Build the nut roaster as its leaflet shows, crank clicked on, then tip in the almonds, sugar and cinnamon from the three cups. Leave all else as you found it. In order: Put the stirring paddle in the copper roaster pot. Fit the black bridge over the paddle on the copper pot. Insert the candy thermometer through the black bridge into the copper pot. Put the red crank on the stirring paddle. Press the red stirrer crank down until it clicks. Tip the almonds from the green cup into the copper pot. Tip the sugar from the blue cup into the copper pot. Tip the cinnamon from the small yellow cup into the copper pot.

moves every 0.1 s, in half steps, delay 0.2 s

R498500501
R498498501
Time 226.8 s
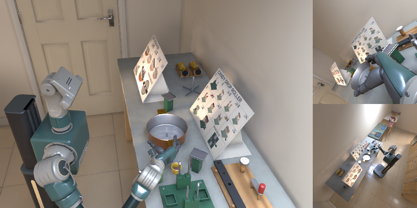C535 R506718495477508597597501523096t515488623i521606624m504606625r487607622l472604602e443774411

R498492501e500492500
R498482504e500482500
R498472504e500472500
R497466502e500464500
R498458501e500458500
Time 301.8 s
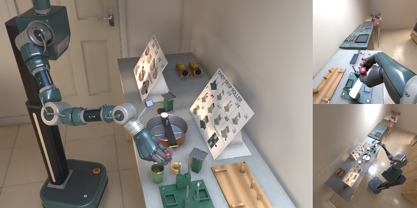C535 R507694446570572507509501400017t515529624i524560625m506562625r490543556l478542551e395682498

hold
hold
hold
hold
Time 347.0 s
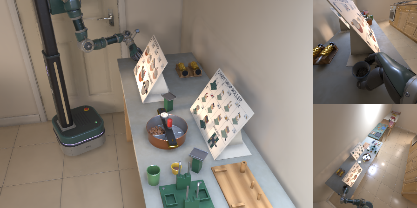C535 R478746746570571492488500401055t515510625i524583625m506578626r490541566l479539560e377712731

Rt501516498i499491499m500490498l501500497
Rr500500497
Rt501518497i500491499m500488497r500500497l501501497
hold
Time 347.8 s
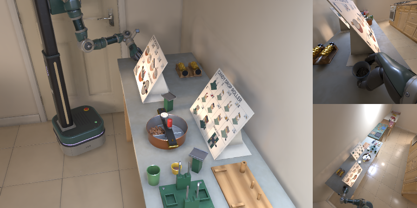C535 R478745746570571492488501401050t515512624i524578625m506577625r490540560l479540554e377712731

R498454501
R497452502
R496462501r500501498l500501499
R498478501
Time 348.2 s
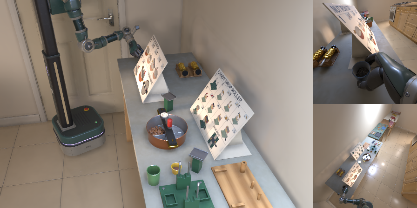C535 R478737746570571492488501401050t515512624i524578625m506577625r490541558l479540552e378711730

hold
Rr499501499l500501499
hold
R494490499
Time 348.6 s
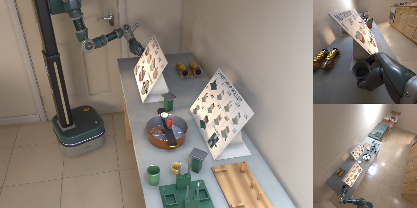C535 R478735746570571492488501401050t515512624i524578625m506577625r490542556l478541551e379711730

R492454496
R490414490e510496484
R487390487500498497500e518494481
R486388486499496498500e518496488
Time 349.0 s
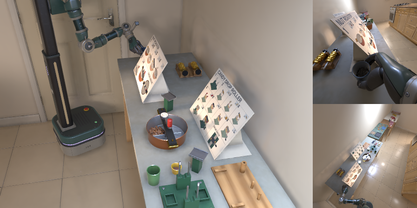C535 R478727745570571492488501401050t515512624i524578625m506577625r490543556l478542551e379711729

R481390479500494500500e504500505
R473396470500494500500
R461412454500490500500e481502489
R453432435499488498500e462506474
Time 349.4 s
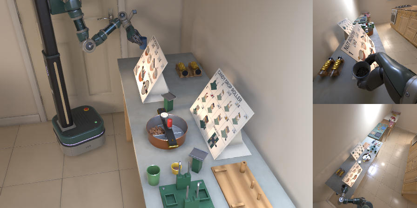C535 R474705741570571495492501400050t515512624i524578625m506577625r490543556l478542551e381711728

R450466415499484498500
R451496403499482498500
R458514396499480498500
R466518394500478500500e399468402
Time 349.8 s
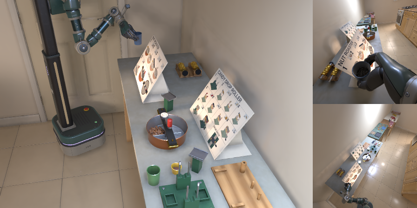C535 R465697725571571502503501400050t515512624i524578625m506577625r490543556l478542551e369711718

R478516392500478500500e408458404
R488516392500478500500e417450412
R499516390499480498500e434448420
R511518392499480498500e453446425
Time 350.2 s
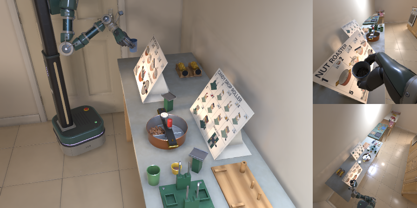C535 R460701703569571513518501402050t515512624i524578625m506577625r490543556l478542551e350703699

R523516392500480500500e474446429
R533516394500480500500e492446432
R539514405500482497500e507450438
R541514416499486498500e519456447
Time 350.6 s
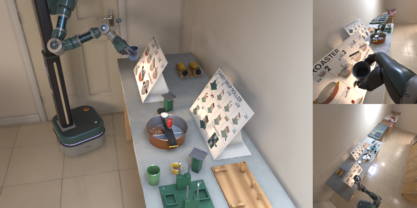C535 R464704681567571524533500406050t515512624i524578625m506577625r490543556l478542551e343692685

R538510432500488500500e525462454
R530508448500492500500e524468466
R516504472500496500500e515482480
hold
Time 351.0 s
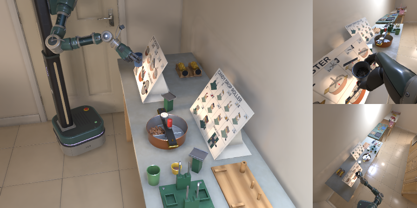C535 R472707667565570530542500409050t515512624i524578625m506577625r490543556l478542551e347684675

hold
hold
hold
hold
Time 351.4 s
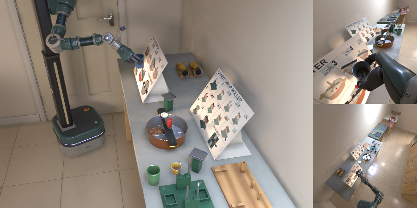C535 R473707665565570530542500409050t515512624i524578625m506577625r490543556l478542551e347683674

hold
R501500502
hold
hold
hold
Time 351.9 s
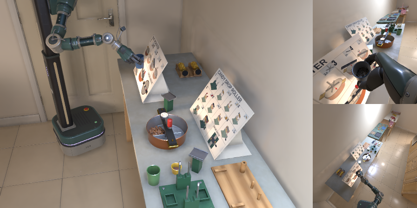C535 R473707665565570530542500409050t515512624i524578625m506577625r490543556l478542551e348683675

hold
B499497500
B497494500
B495489500
B494484500
B492479500
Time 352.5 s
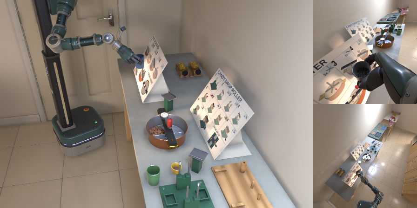C535 R473707664565570530542500409050t515512624i524578625m506577625r490543556l478542551e348683672

B490475501
B488472501
R497498502 B486468501
B485464500
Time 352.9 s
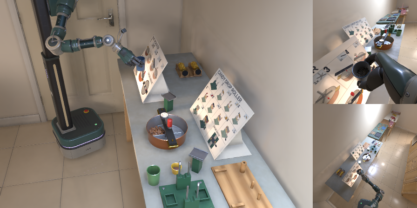C535 R475707655565570530542500409050t515512624i524578625m506577625r490543556l478542551e350683662

B484461500
B483458500
B481455501
B480452501
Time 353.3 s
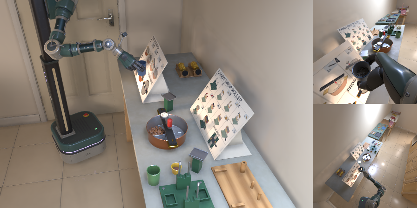C535 R478707639565570530542500409050t515512624i524578625m506577625r490543556l478542551e353683646

B479450501
B479449500
Rt502518498 B478448501
B478447501
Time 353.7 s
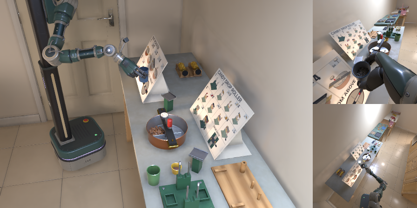C535 R481707619565570530542500409050t515512624i524578625m506577625r490543556l478542551e357683624

B478446501
B478446500
R500498503 B478447500
B478448501
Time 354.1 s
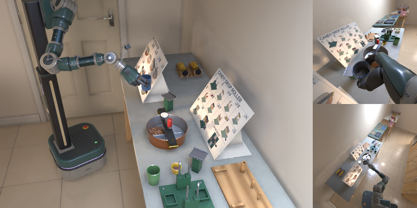C535 R485707596565570530542500409050t516512624i524578625m506577625r490543556l478542551e361683601

B479449501
B479450501
B480452500
B481454501
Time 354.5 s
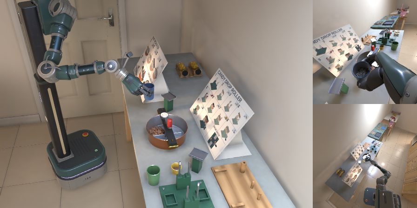C535 R489707574564570531543500410050t516512624i524578625m506577625r490543556l478542551e365684579

B482457501
B483460501
B485463500
B487467500
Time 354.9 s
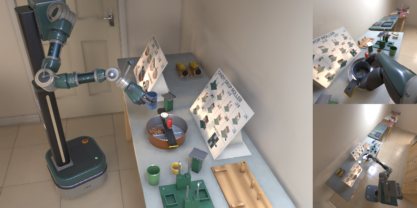C535 R493707554564570531543500410050t516512624i524578625m506577625r490543556l478542551e368684560

B488471500
B489475501
B491479501
B493483500
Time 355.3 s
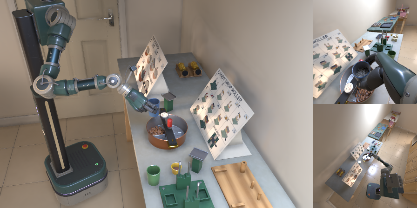C535 R496707540564570531543500410050t516512624i524578625m506577625r490543556l478542551e370684547

B495488500
B497493500
hold
hold
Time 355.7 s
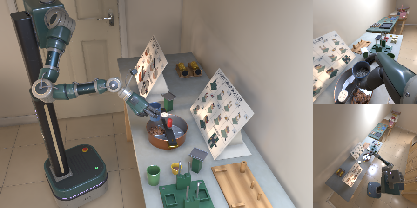C535 R497707534564570531543500410050t516512624i524578625m506577625r490543556l478542551e371684541

hold
hold
hold
R500536500498500501500
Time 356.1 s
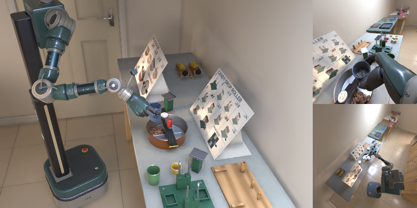C535 R497707534564570531543500410050t516512624i524578625m506577625r490543556l478542551e371684541

R500572500500500503500
R498594501499500506500
R500580500495498504500e507520518
R500550500480496501500e505516516
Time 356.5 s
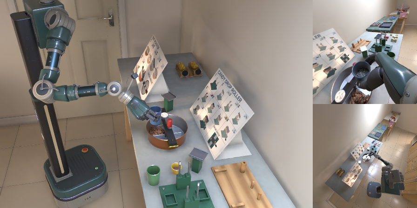C535 R497717533563571531543501410050t516512624i524578625m506577625r490543556l478542551e372687545

R499516498463492499500e502518519
R500496500453492502500e502520522
R498494501450492504500
R501492502450494504500
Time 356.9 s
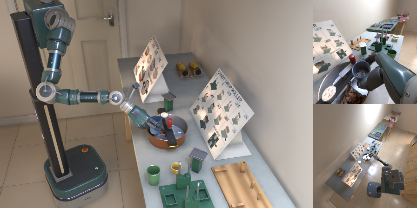C535 R497726532562576520546486413050t516512624i524578625m506577625r490543556l478542551e372691549

R500494503451494506500
R499492506451496509500
R499494506452496510500e510508510
R499496506469498507500
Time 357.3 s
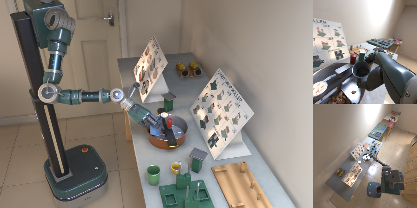C535 R497725531558581495551459425050t516512624i524578625m506577625r490543556l478542551e373695554

Rt500519498
hold
R498498501500500500500
hold
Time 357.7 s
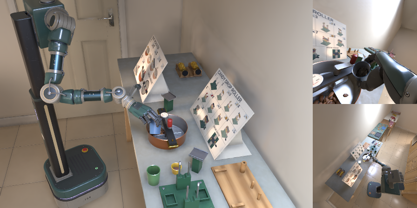C535 R497725531555582481554448433050t516512624i524578625m506576625r490543556l478542551e373696554

hold
hold
hold
hold
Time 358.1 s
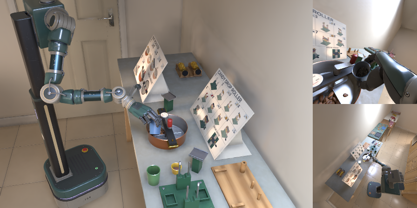C535 R497725531555582481554448433050t516512625i524578625m506576625r490543556l478542551e373696554

hold
R496500508479500506500
R496504514459498512500
R497506518448498518500
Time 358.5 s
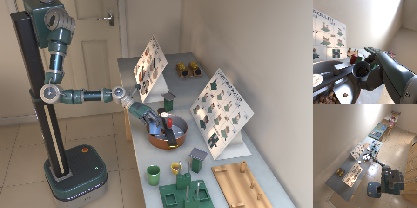C535 R497725531554582480554448434050t516512625i524578625m506576625r490543556l478542551e373696555

R498506514451500522500e521508504
R500506516453502525500e529504498
R501504514453504527500e532502498
R501500517454504529500t499519498e537502501
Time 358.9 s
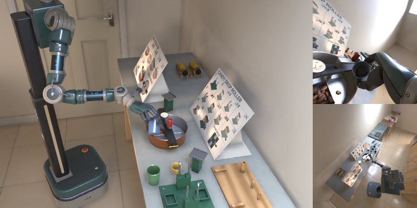C535 R496726533544577453562437454050t516512625i524578625m506576625r490543556l478542551e377698557

R502496519456504528500e537502501
R502494516462498526500
R503496513470494524500
R503494510475492520500t501520497i499491499
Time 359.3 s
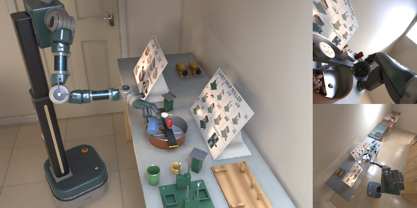C535 R496726535528565430574438472050t515512625i524578625m507576625r490543556l478542551e383699557

R503494510477492519500
R503494510477490519500
R503496510475490520500
R502496512475492520500
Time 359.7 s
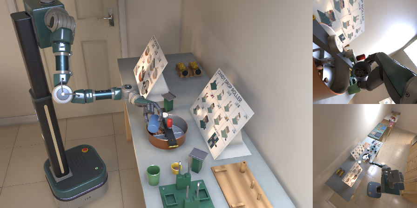C535 R497725537523555420583446487050t516512625i524578625m507576625r490543556l478542551e386697554

R502496512474492518500
R502496512477492519500
R500498510477492519500e516488485
R500498510475494520500e519488485
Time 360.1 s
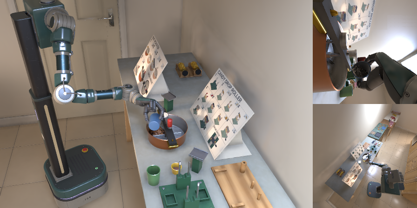C535 R498724538522543413590457501050t516512625i524578625m507576625r490543556l478542551e388695552

R499500511475494520500e517490489
R502498512475494520500e517490492
R500498513475494520500
R499500511475494520500
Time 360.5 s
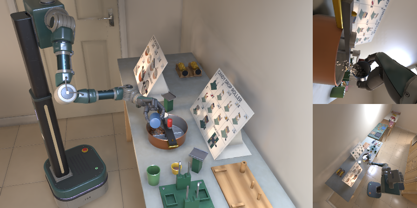C535 R498723540520531407595471511050t516512625i524578625m507576625r490543556l478542551e391693550

R499500511475494520500
R497502510475494520500
R499500508475496517500
R498500507486498511500
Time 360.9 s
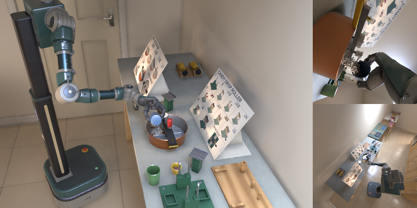C535 R499723542521517404597488519050t516512625i524578625m507576625r490543556l478542551e393692549

hold
R497498502500500500500
hold
hold
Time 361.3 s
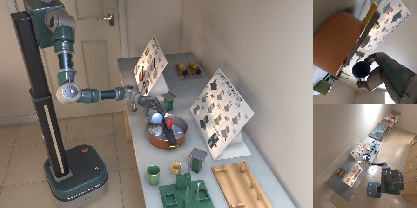C535 R499723543521510403598496521050t516512625i524578625m507576625r490543556l478542551e394692549

hold
hold
hold
hold
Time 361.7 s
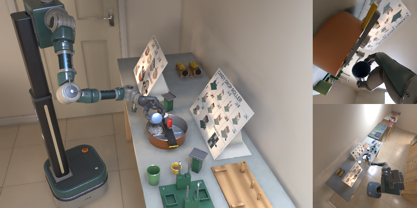C535 R499723543521510403598496521050t516512625i524578625m507576625r490543556l478542551e394692549

hold
R497494493523504481500
R496492485547510463500
R494494479561514451500e473514511
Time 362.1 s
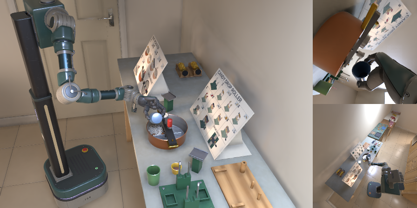C535 R499723543521514403598491520050t516512625i524578625m507576625r490543556l478542551e393692549

R493496478561516451500
R491500476560518450500
R488504476559518453500
R488506479559516453500
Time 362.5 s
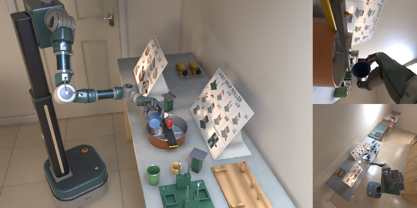C535 R497724538521547414589455497050t516512625i524578625m507576625r490543556l478542551e387695552

R488504479561514454500e467512519
R491502479565508456500e463504509
R494496479566500458500e459496500
R495492481568498461500e461494496
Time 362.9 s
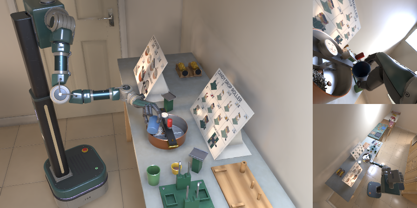C535 R496726534533571438570437465050t516512625i524578625m507576625r490543556l478542551e380698557

R495488484569498465500e467490491
R497492487572502471500e476486486
R497496490572504475500
R498502494575506481500
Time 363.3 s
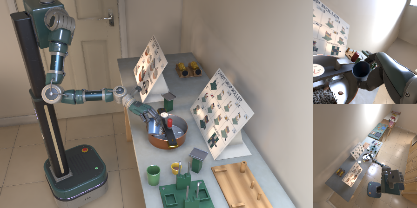C535 R496725532553581477555446436050t516512625i524578625m507576625r490543556l478542551e373697555

R497504500577508487500
R498502504578510492500e500466459
R497494505572510497500
R498456504546508499500
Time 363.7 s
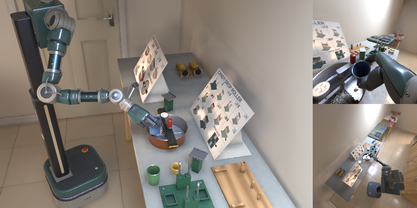C535 R496726533562577517546482413050t516512625i524578625m507576625r490543556l478542551e371692550

R498418504e503458459
R499404506503500500500
R499422506
R500456503
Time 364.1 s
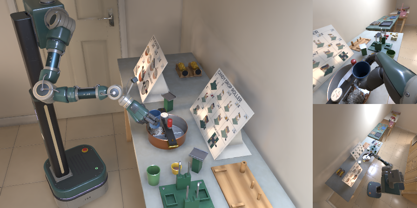C535 R496713534563571530543500410050t515512625i524578625m506576625r490543556l478542551e371684542

hold
hold
hold
hold
hold
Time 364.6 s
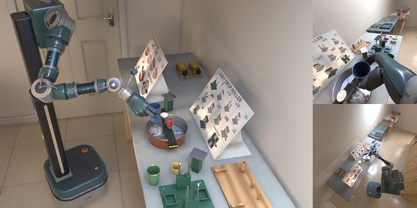C535 R496707534563572530544500410050t515512625i524578625m506576625r490543556l478542551e371682540

B502504500
B504510500
B508519500
B511527500
B514535500
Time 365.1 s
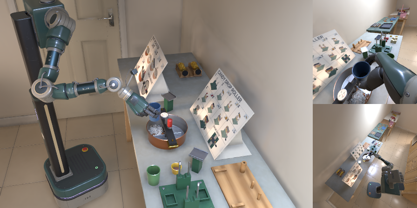C535 R496707537563572531544500410050t515512625i524578625m506576625r490543556l478542551e370682544

B516541500
B519547500
B522552499
B524557499
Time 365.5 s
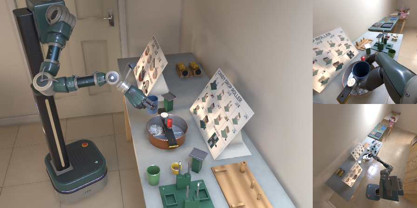C535 R492707554563572530544500410050t515512625i524578625m506576625r490543556l478542551e367682561

Rt502520498m499489498 B525562500
B526565500
B528568500
B529570499
